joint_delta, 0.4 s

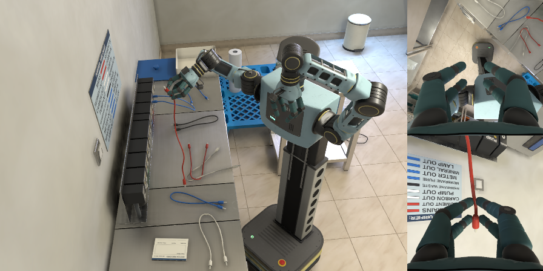R joints 85 88 -41 137 68 -90 -33, 446 -348 1400, 85 -22 -47, 25 97 -1, 1, tips 18 -9 131, 19 8 132, -19 14 130, -19 -12 130. L joints 169 30 -119 83 -27 115 -40, 315 156 1500, 0 0 -100, 0 -100 0, 30, tips 19 23 131, 19 -23 131, -19 -23 132, -19 23 131. Torso joints 839. Base. Camera 1163 770 2325, -46 -59 -67, -76 65 -6

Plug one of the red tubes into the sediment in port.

R501501501501502500500499t500515493i500479489m500483492r500517492 L501501500501501500501499m500500500r500500500 B508510499
